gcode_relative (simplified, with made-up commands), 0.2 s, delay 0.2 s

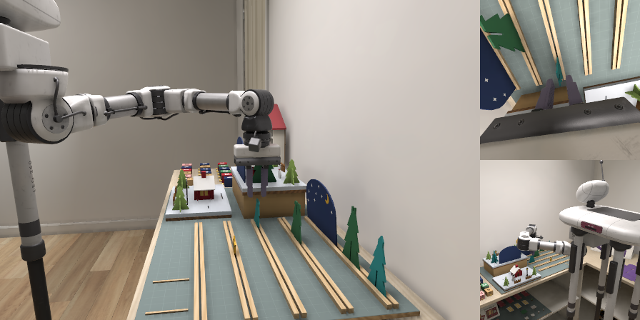R 723 33 106, 0 0 -100, -100 1 0, 24. Base. Camera 571 -772 334, 13 98 -17, 99 -14 -1

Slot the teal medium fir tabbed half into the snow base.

G91 G1 X-0.2 Y0.4 Z-17.0
